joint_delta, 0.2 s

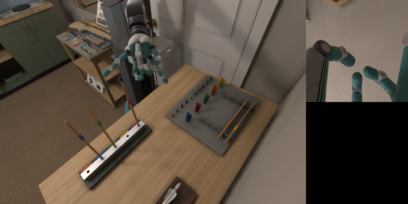R joints 44 -3 107 2 9 -35, 532 -449 392, 67 -63 -40, 62 17 77, 21, tips 0 -19 133, 112 -36 130, 11 15 133, -11 15 133, -113 -37 129. Torso joints 530. Base. Camera 837 -693 718, -49 42 -76, 74 66 -11

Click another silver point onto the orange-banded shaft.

R459500505498596533499t500500500i502500498m500499500r500499500l500501500 B500500500
